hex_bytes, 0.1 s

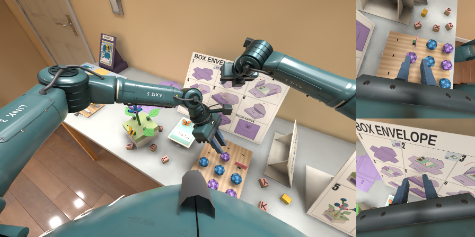R 200 341 512, 0 78 63, 100 0 -1, 32. L 148 452 281, 55 77 -32, -51 0 -86, 24. Base. Head 5 48. Camera 570, 0 74 67, 100 0 0

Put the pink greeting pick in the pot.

800800800800800800B588327E389E800800800C79800800800800800
